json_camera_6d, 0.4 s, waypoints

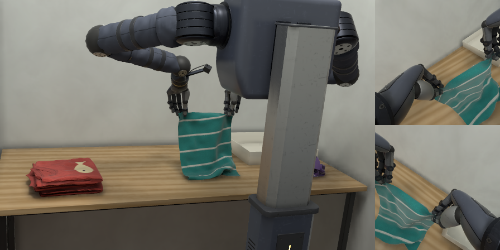R 157 -51 1776, -26 95 18, -41 -27 87, 0, tips 14 34 125, 21 48 125, 4 50 125, -13 47 122, -28 49 110. L -11 -50 1719, 11 95 29, 21 27 -94, 0, tips 14 -39 126, 23 -50 126, 4 -51 125, -13 -47 122, -28 -49 110. Base. Camera 610, 7 -97 -24
{"right": {"position": [0.157, -0.051, 1.776], "rotation": [-0.874, -0.150, -0.463, -0.414, -0.272, 0.869], "gripper": 0.000, "thumb": [0.014, 0.034, 0.125], "index": [0.021, 0.048, 0.125], "middle": [0.004, 0.050, 0.125], "ring": [-0.013, 0.047, 0.122], "little": [-0.028, 0.049, 0.110]}, "left": {"position": [-0.011, -0.050, 1.719], "rotation": [0.971, -0.165, 0.171, 0.211, 0.267, -0.940], "gripper": 0.000, "thumb": [0.014, -0.039, 0.126], "index": [0.023, -0.050, 0.126], "middle": [0.004, -0.051, 0.125], "ring": [-0.013, -0.047, 0.122], "little": [-0.028, -0.049, 0.110]}, "base": [0.000, 0.000, 0.000]}

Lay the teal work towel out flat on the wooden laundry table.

{"right": {"position": [0.117, 0.030, 1.897], "rotation": [-0.871, -0.150, -0.468, -0.410, -0.304, 0.860], "gripper": 0.000, "thumb": [0.016, 0.053, 0.119], "index": [0.020, 0.040, 0.121], "middle": [0.004, 0.046, 0.124], "ring": [-0.013, 0.047, 0.122], "little": [-0.028, 0.049, 0.110]}, "left": {"position": [-0.052, 0.032, 1.839], "rotation": [0.974, -0.160, 0.163, 0.205, 0.303, -0.931], "gripper": 0.000, "thumb": [0.016, -0.057, 0.119], "index": [0.020, -0.040, 0.121], "middle": [0.005, -0.047, 0.123], "ring": [-0.013, -0.047, 0.122], "little": [-0.028, -0.049, 0.110]}, "base": [0.000, 0.000, 0.000]}
